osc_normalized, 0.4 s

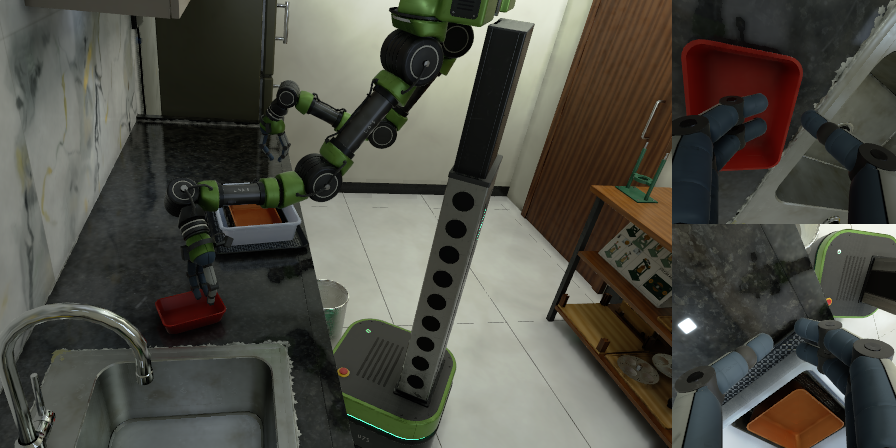R 571 2 997, -17 -3 -98, -97 -17 18, 18, tips 0 -18 145, 12 17 146, -12 17 147. L 342 712 945, -21 11 -97, -85 46 24, 28, tips 0 23 146, 12 -22 147, -12 -22 147. Base. Camera -247 1469 1709, 31 -81 -50, -90 -41 11

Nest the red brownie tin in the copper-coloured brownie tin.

[-0.003, 0.000, 0.002, 0.000, 0.000, 0.000, 0.71, 0.000, 0.000, 0.000, 0.000, 0.000, 0.000, 0.000, 0.000, 0.000, -0.002, -0.001, 0.002, 0.003, 0.007, -0.001, 0.56, 0.000, 0.000, 0.000, 0.000, 0.000, 0.000, 0.000, 0.000, 0.000, 0.069, 0.122, -0.200]
